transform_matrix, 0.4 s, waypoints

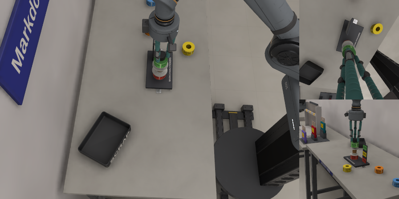R 550 -209 980, 0 0 -100, -46 -89 0, 34. Camera 580 433 1902, 1 -44 -90, -100 -5 2
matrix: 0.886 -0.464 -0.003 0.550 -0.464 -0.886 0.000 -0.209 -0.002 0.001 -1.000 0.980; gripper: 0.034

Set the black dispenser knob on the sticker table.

matrix: 0.914 0.407 -0.003 0.551 0.407 -0.914 -0.002 -0.209 -0.003 0.000 -1.000 0.983; gripper: 0.025
